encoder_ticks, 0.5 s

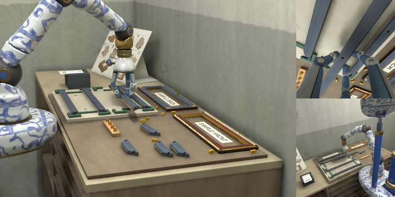R joints 10 32 33 98 -21 56 31, 519 116 83, 0 -1 -100, 100 0 0, 40, tips 0 -27 152, 24 15 152, -24 14 152. Torso joints 518. Base. Camera 28 -1766 554, 29 92 -25, 95 -30 0
2161,2411,2420,3164,1812,2687,2396,40,0,-27,152,24,15,152,-24,14,152,518,0,0,2048

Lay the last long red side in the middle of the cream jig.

2003,2436,2426,3133,1803,2699,2555,25,0,-20,150,23,11,151,-22,9,151,518,0,0,2048
